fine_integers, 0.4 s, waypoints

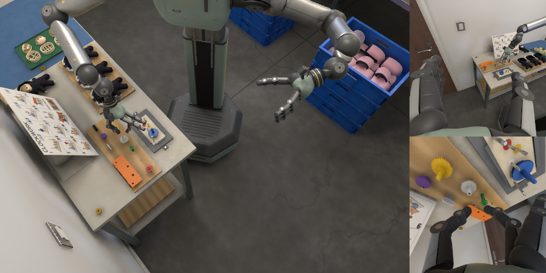R 504 -250 915, 34 21 -92, -29 95 11, 23, tips 0 -21 145, 23 102 130, 0 19 147, -23 102 129. L 437 344 1271, 52 -82 -25, -86 -51 -10, 126, tips 0 76 145, 23 -74 147, 0 -74 147, -23 -74 147. Base. Camera 1028 261 2175, -41 -10 -91, -21 98 -1
50396,-24954,91456,-3823,27304,2352,2273,0,-2106,14488,2303,10150,13024,0,1937,14687,-2303,10240,12932,43740,34357,127088,18117,-11267,14863,12610,0,7575,14485,2303,-7410,14652,0,-7410,14652,-2303,-7410,14652,0,0,0

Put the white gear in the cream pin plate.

50979,-26266,87648,-3447,27366,2222,2284,0,-2120,14471,2303,10260,12958,0,1950,14683,-2303,10202,12977,43760,34373,127069,18109,-11274,14873,12610,0,7576,14485,2303,-7410,14652,0,-7410,14652,-2303,-7410,14652,-2,20,0
